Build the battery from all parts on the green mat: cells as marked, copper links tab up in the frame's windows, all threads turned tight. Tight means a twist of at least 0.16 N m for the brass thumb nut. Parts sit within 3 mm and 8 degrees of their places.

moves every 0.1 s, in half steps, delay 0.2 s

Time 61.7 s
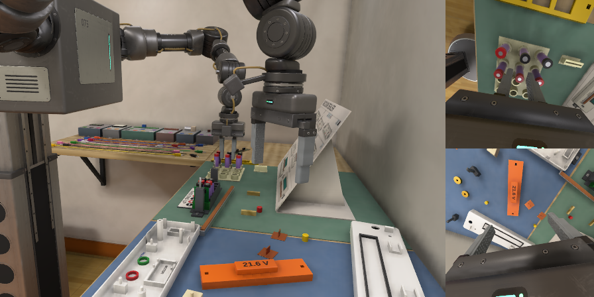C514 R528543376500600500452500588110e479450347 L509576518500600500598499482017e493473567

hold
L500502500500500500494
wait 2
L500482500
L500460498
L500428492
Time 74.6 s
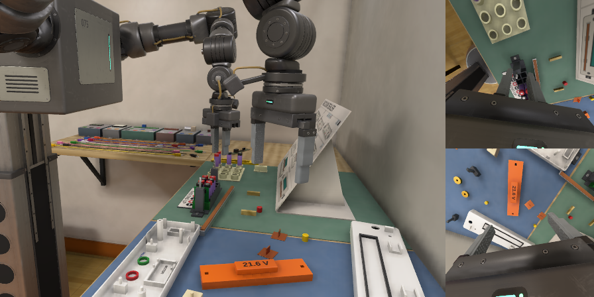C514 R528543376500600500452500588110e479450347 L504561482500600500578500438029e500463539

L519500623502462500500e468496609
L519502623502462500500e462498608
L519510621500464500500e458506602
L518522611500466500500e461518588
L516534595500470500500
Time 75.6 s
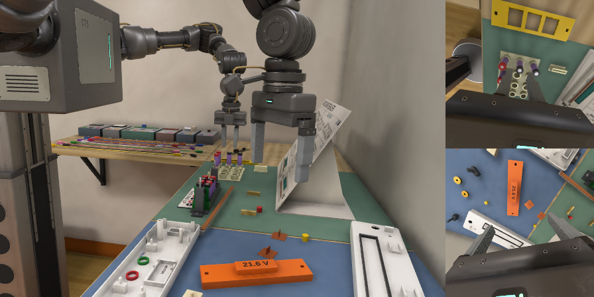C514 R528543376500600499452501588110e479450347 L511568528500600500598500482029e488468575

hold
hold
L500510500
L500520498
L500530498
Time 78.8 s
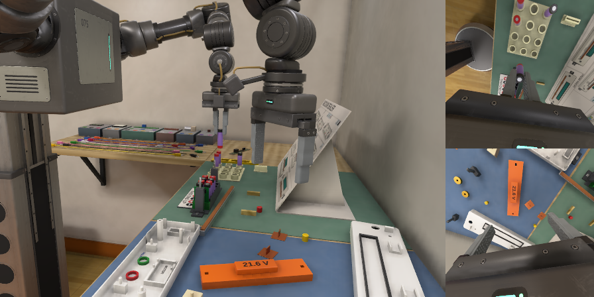C514 R528543376500600500452500588110e479450347 L501549488500600500598500483016e498455541

L472542393e512532387
L479564417e510552410
L486580443e509566434
L493574470e506560458
L496554488e505544482
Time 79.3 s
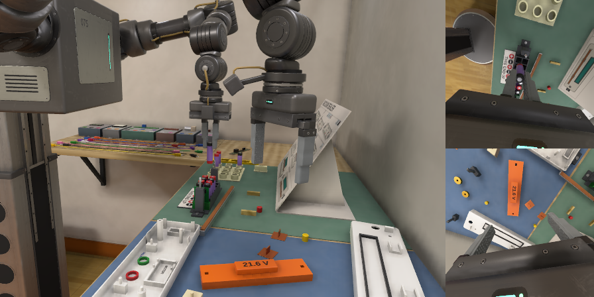C514 R528543376500600500452500588110e479450347 L495556465500600500598500482016e501460519

L498528498e502522492
hold
hold
hold
hold
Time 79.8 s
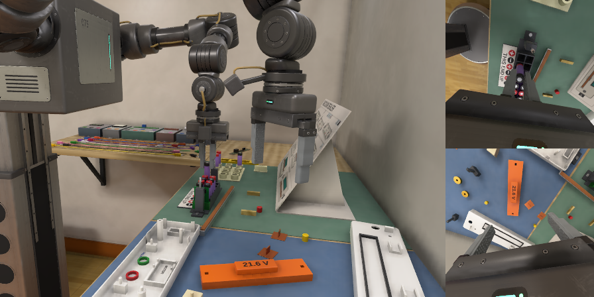C514 R528543376500600500452500588110e479450347 L494568461500600500598500483016e502469514

hold
L500506500500500502500
L500512500
L498518500
L500518500
L500526500
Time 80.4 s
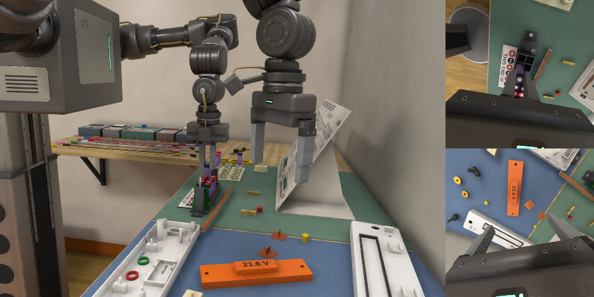C514 R528543376500600500452500588110e479450347 L494569461499600500598501483016e502470514

L500532500
L500530500
L500520500
hold
hold
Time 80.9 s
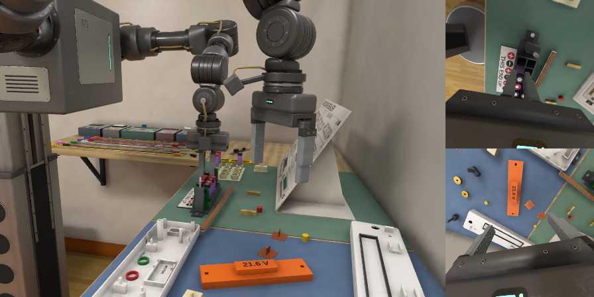C514 R528543376500600500452500588110e479450347 L494576461499600500598501483016e502476513

hold
L500502500500500502510
L500502500500500502505
hold
hold
L500488500
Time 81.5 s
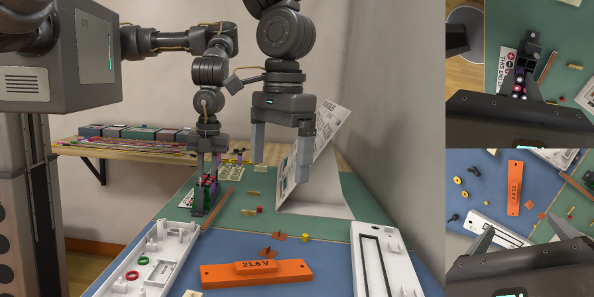C514 R528543376500600500452500588110e479450347 L494576461499600500598501483021e502476513

L500470500
L507454518500506498500
L520448547500516498500
L533456581500528498500e499448580
L544472604500536500500
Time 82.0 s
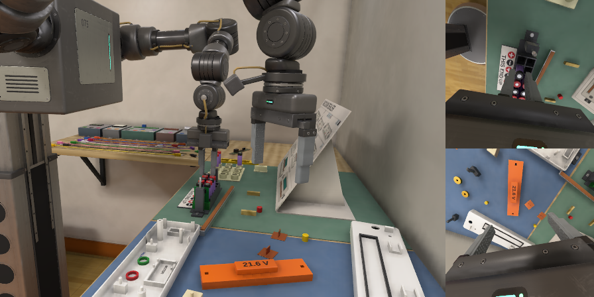C514 R528543376500600500452500588110e479450347 L495572462499600500598501482021e502473514

L549486618500540500509
L551496622500540500500
L551498620500540500500
L551500618500540500500e478486599
L551500620500542500500e474486591
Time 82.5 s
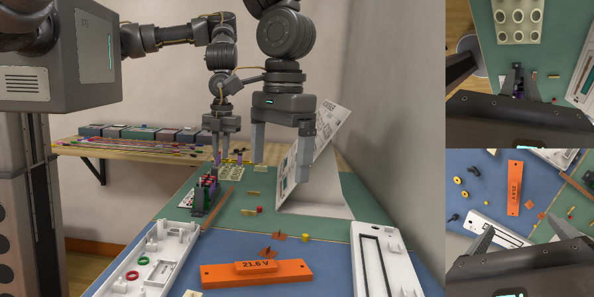C514 R528543376500600500452500588110e479450347 L504565485500600500590500456021e501465537

L551500620500542500500e471490585
L549504616500540500500
L546508610500538500500e471516579
L538516593500532500500e478522559
L527522565502524500500e487524537
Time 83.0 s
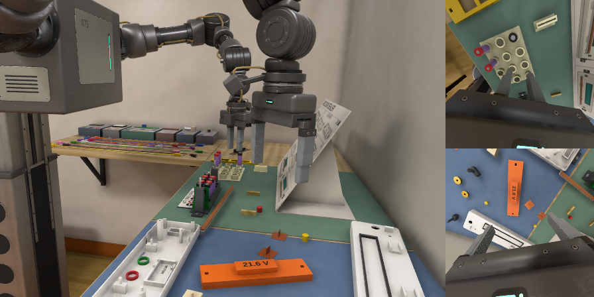C514 R528543376500600500452500588110e479450347 L516566513500600500570500429030e495463559

L513520535502514498500
hold
L502502502
hold
hold
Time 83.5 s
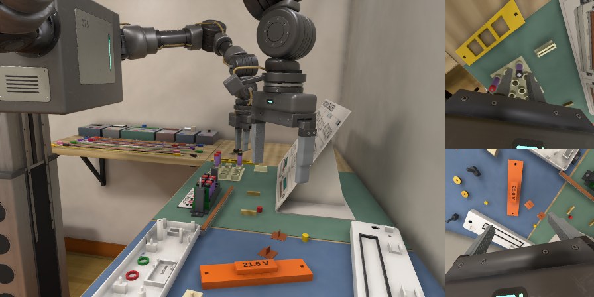C514 R528543376500600500452500588110e479450347 L522570527500600500557500418030e491467568

L500510500
L500520498
L500528498
L500530498
L500522500
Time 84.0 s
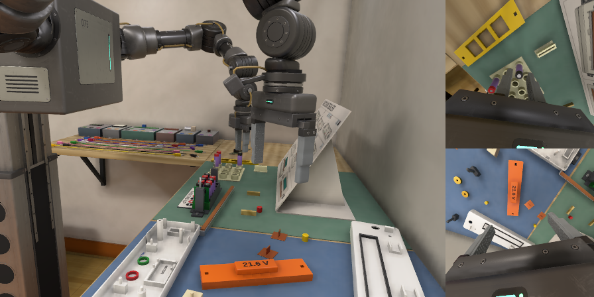C514 R528543376500600500452500588110e479450347 L522572527500600500557500418030e492469568

L498514500500500500482
L500506500
hold
hold
hold
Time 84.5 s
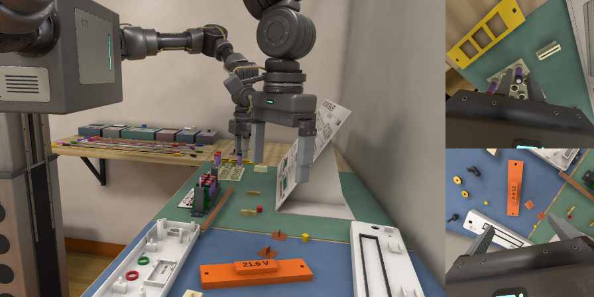C514 R528543376500600500452500588110e479450347 L522576526500600500557500418018e493471567

hold
L500500500500500500494
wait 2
L500482500
L500462500
L498432496
L494414488
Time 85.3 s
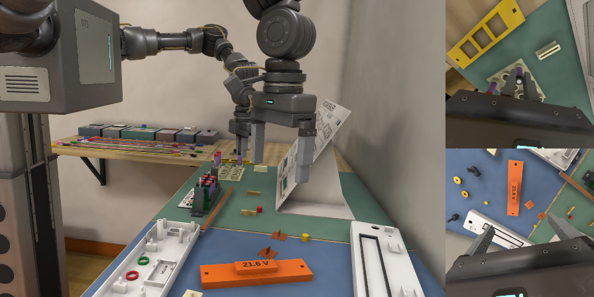C514 R528543376500600500452500588110e479450347 L522574526500600500557500418016e493471567

L489400466e491430486
L482402445e497430470
L473422417e508444450
L466448399e517464435
L463474385e527482421
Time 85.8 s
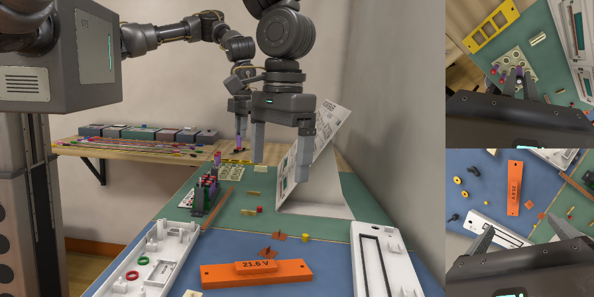C514 R528543376500600500452500588110e479450347 L520554520501600500557500418016e490458566

L463490381e528492411
L461498381e526498409
L459500382e524504401
L459502382e520504399
L461508381e516508393
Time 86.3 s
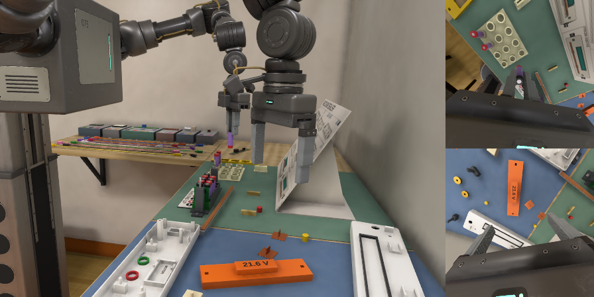C514 R528543376500600500452500588110e479450347 L511549493500600500557500418016e496453548

L463524385e514522393
L466542395e510532396
L473566417e511552414
L482578443e509562436
L489574468e508560462
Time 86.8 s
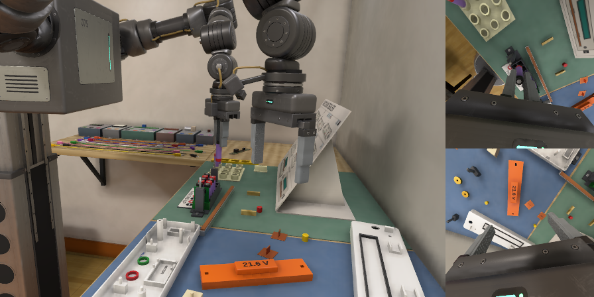C514 R528543376500600500452500588110e479450347 L502556465500600501557501418016e500459519

L496554488e505542482
L498528498
hold
hold
hold
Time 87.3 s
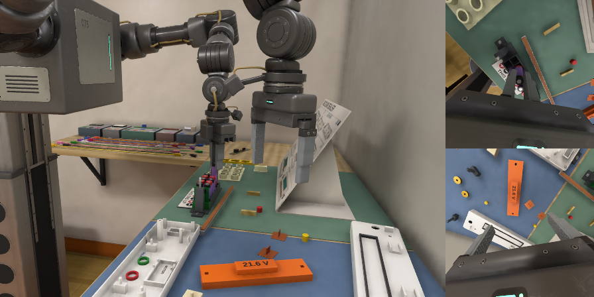C514 R528543376500600500452500588110e479450347 L501568460500600500557500418016e501468513

hold
L500506502498500500500
L498512502496500498500
L498516500
L500518500
L500526500
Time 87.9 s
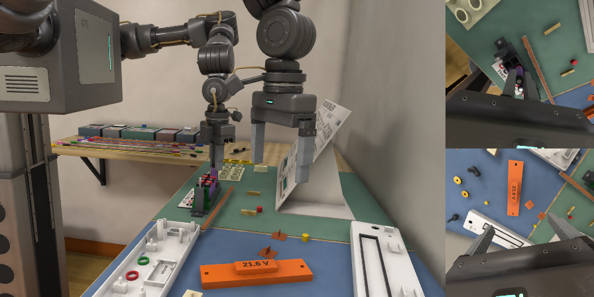C514 R528543376500600500452500588110e479450347 L500569461501600499557499418016e502469514

L500532500
L500528500
L500520500
L500510500
L500504500
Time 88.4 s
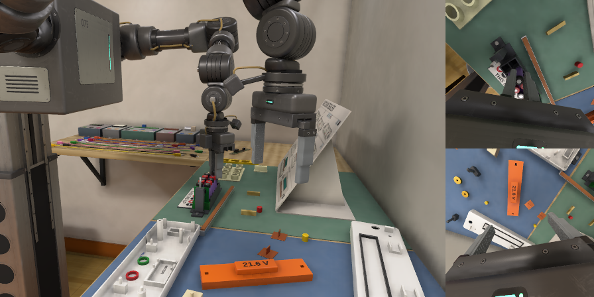C514 R528543376500600500452500588110e479450347 L500575460501600499557498418016e502474514

hold
hold
L500500500500500500510
L500500500500500500505
hold
hold
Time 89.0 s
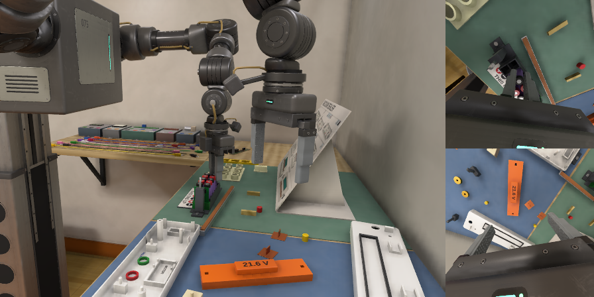C514 R528543376500600500452500588110e479450347 L501576460501600499557498418020e502475513

L498492500
L498474500
L500450510500496500500
L501428528502490502500
L498426556502478502500e496440558
